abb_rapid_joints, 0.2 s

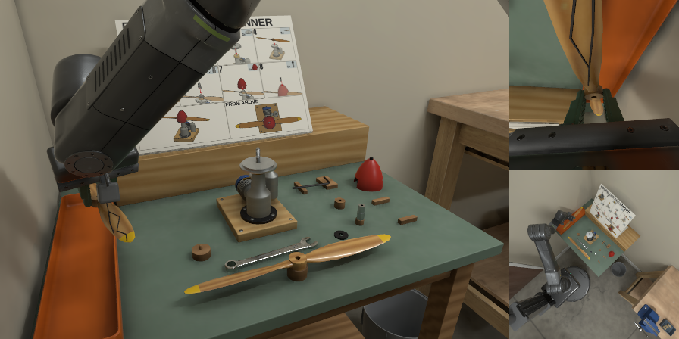R joints -51 58 73 -46 29 74, 597 470 112, 54 11 -84, -23 97 -2, 26. Torso joints 494. Base. Camera 17 411 396, 85 -32 -42, -35 -94 -1
MoveAbsJ [-51.1,58.3,73.4,-45.5,29.1,74.2], vmax, fine, tool0;
g_MoveTo 25.8;
Set_torso [493.9];
Set_base [0.0,0.0,0.0];

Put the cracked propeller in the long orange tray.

MoveAbsJ [-54.2,63.2,72.0,-59.5,33.7,98.2], vmax, fine, tool0;
g_MoveTo 0.0;
Set_base [0.1,0.0,0.0];
